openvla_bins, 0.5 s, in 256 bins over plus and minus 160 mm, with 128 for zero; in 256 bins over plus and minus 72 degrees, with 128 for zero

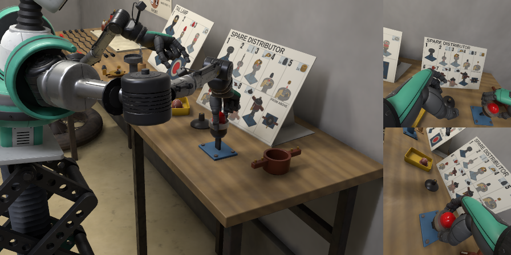R 80 -16 1320, -1 91 41, 28 -40 87, 52, tips 15 14 124, 24 81 125, 6 81 125, -10 41 57, -22 41 52. L -45 -210 1442, 53 83 -18, -69 30 -66, 49, tips 15 -3 125, 15 -90 126, 6 -43 74, -10 -41 66, -22 -39 60. Base. Camera 646, 1 -90 -43

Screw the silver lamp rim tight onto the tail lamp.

128 128 128 128 208 165 98 129 133 126 128 126 127 128 126 127 128 129 127 128 129 127 128 128 128 128 128 128 129 128 128 128 128 128 128 128 128 128 128 128 128 128 128 128 128 128 128
